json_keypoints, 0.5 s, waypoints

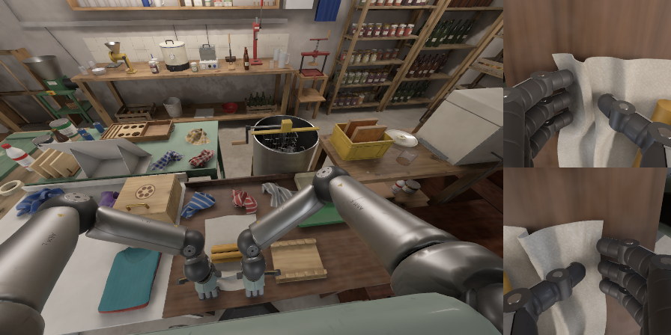R 263 -29 15, -2 0 -100, -100 -1 2, 11, tips 0 -11 140, 23 18 145, 0 18 144, -23 19 144. L 275 136 17, -2 -1 -100, 100 0 -2, 23, tips 0 20 143, 23 -22 146, 0 -22 146, -23 -21 145. Base. Camera 133 -8 816, 68 -8 -73, -11 -99 0
{"right": {"points": [265.5, -28.8, 135.1, 278.4, -29.0, 14.8, 247.3, -29.4, 15.5], "thumb": [0.0, -10.7, 140.0], "index": [23.0, 17.9, 144.6], "middle": [0.0, 18.1, 144.5], "ring": [-23.0, 18.7, 144.4]}, "left": {"points": [277.6, 136.8, 136.9, 297.2, 135.9, 16.5, 253.7, 135.8, 17.3], "thumb": [0.0, 19.5, 143.1], "index": [23.0, -21.7, 145.5], "middle": [0.0, -21.6, 145.7], "ring": [-23.0, -20.6, 145.4]}, "base": [0.0, 0.0, 0.000]}

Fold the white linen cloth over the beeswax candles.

{"right": {"points": [266.8, -28.3, 134.4, 290.4, -28.5, 13.9, 238.3, -29.1, 14.9], "thumb": [0.0, -25.6, 145.9], "index": [23.0, 25.2, 148.1], "middle": [0.0, 24.5, 147.8], "ring": [-23.0, 24.0, 147.7]}, "left": {"points": [278.2, 137.4, 134.4, 300.9, 136.2, 14.0, 252.0, 136.1, 14.7], "thumb": [0.0, 23.5, 145.2], "index": [23.0, -23.9, 147.6], "middle": [0.0, -23.7, 146.8], "ring": [-23.0, -23.0, 146.9]}, "base": [-0.2, 0.0, 0.000]}
